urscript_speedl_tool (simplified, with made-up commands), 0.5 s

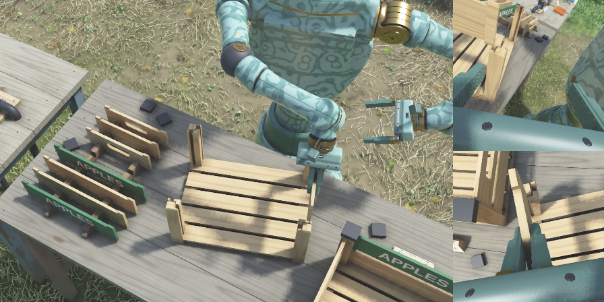R 208 1282 765, -11 86 -50, -98 -1 19, 8. L 387 1282 986, -93 31 19, 17 -11 98, 110. Base. Camera 1553, -1 82 57, 100 2 0

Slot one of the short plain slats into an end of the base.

right: speedl(in_tool([-0.064, -0.001, 0.104, 0.01, 0.00, -0.01]), a=5)
right: rq_move(255)
left: speedl(in_tool([0.000, 0.000, 0.000, 0.00, 0.00, 0.00]), a=5)
left: rq_move(0)
set_base([0.000, 0.000, 0.000])
